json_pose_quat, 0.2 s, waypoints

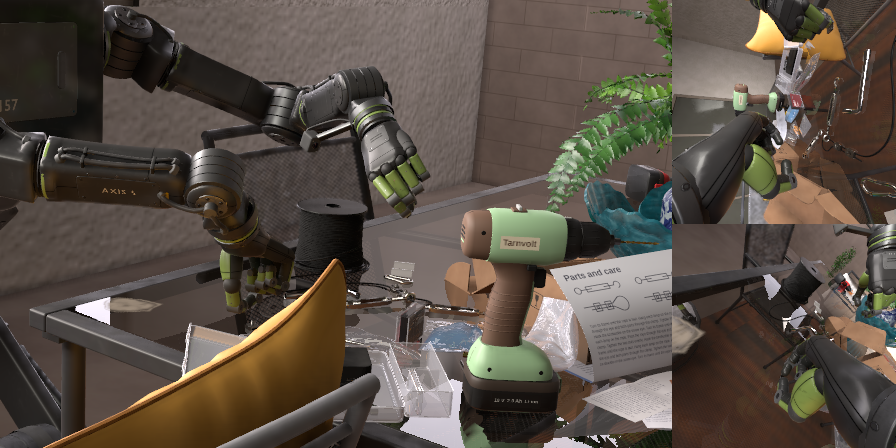R 538 -16 17, 0 4 -100, -19 98 4, 0, tips 17 36 106, 19 54 108, 7 45 63, -10 43 56, -22 41 51. L 610 249 119, 56 24 -80, -46 88 -6, 13, tips 17 -27 106, 17 -67 107, 7 -43 74, -10 -40 66, -21 -40 59. Camera 1435 -1062 481, -57 78 -24, 80 60 7
{"right": {"position": [0.538, -0.016, 0.017], "rotation": [0.003, -0.094, 0.995, 0.021], "gripper": 0.000, "thumb": [0.017, 0.036, 0.106], "index": [0.019, 0.054, 0.108], "middle": [0.007, 0.045, 0.063], "ring": [-0.010, 0.043, 0.056], "little": [-0.022, 0.041, 0.051]}, "left": {"position": [0.610, 0.249, 0.119], "rotation": [0.315, -0.236, 0.918, 0.049], "gripper": 0.013, "thumb": [0.017, -0.027, 0.106], "index": [0.017, -0.067, 0.107], "middle": [0.007, -0.043, 0.074], "ring": [-0.010, -0.040, 0.066], "little": [-0.021, -0.040, 0.059]}}

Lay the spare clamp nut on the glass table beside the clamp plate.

{"right": {"position": [0.527, -0.015, 0.012], "rotation": [0.002, -0.033, 0.999, 0.025], "thumb": [0.018, 0.042, 0.103], "index": [0.020, 0.048, 0.104], "little": [-0.021, 0.041, 0.051]}, "left": {"position": [0.610, 0.250, 0.119], "gripper": 0.014, "index": [0.017, -0.068, 0.108], "middle": [0.007, -0.044, 0.073], "ring": [-0.010, -0.041, 0.065], "little": [-0.022, -0.040, 0.058]}}
